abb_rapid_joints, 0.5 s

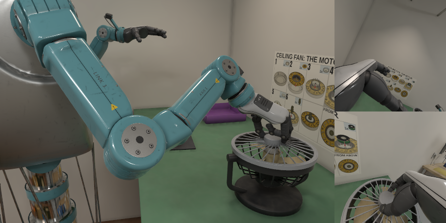R joints 16 41 -4 111 8 -87 93, 507 -443 179, 45 14 -88, 30 -95 0, 24, tips 15 19 125, 15 71 126, 6 43 74. L joints 29 30 -8 130 62 -57 66, 460 97 431, 10 -96 -26, -98 -5 -19, 96, tips 15 12 123, 21 -106 124, 4 -106 125. Torso joints 388. Base. Camera -30 -788 431, 51 81 -30, 84 -54 -2
T_ROB_R: MoveAbsJ [15.9,41.0,-4.5,110.5,8.3,-87.1,93.0], vmax, fine, tool0;
T_ROB_R: g_MoveTo 23.5;
T_ROB_R: Set_thumb [14.8,18.9,124.7];
T_ROB_R: Set_index [14.8,71.4,126.1];
T_ROB_R: Set_middle [6.1,43.4,73.7];
T_ROB_L: MoveAbsJ [29.2,29.6,-7.6,129.6,62.2,-57.1,66.1], vmax, fine, tool0;
T_ROB_L: g_MoveTo 96.0;
T_ROB_L: Set_thumb [15.1,11.9,123.1];
T_ROB_L: Set_index [21.2,-105.6,124.3];
T_ROB_L: Set_middle [4.1,-106.1,125.3];
Set_torso [388.3];
Set_base [0.0,0.0,0.0];

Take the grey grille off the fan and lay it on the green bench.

T_ROB_R: MoveAbsJ [16.0,40.8,-4.8,110.2,8.1,-86.9,93.0], vmax, fine, tool0;
T_ROB_R: g_MoveTo 6.2;
T_ROB_R: Set_thumb [18.9,60.7,108.5];
T_ROB_R: Set_index [22.0,29.6,105.8];
T_ROB_R: Set_middle [6.1,43.5,69.5];
T_ROB_L: MoveAbsJ [29.3,29.6,-7.6,129.4,62.3,-57.1,66.0], vmax, fine, tool0;
